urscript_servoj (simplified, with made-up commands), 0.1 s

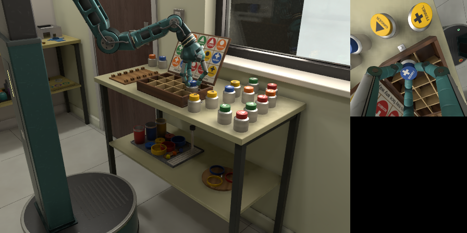R joints 33 18 93 -13 -72 -161, 457 -271 73, 1 -1 -100, -62 79 -1, 32, tips 0 -23 152, 21 12 152, -22 12 152. Torso joints 685. Base. Camera -319 -1275 498, 51 75 -42, 82 -57 -1
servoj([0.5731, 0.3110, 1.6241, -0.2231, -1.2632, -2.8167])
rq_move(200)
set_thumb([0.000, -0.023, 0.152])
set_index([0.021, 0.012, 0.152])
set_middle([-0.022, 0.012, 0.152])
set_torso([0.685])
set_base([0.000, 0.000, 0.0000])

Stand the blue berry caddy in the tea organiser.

servoj([0.5722, 0.3020, 1.6030, -0.2262, -1.2319, -2.8085])
rq_move(226)
set_thumb([0.000, -0.013, 0.148])
set_index([0.008, 0.005, 0.146])
set_middle([-0.009, 0.005, 0.146])
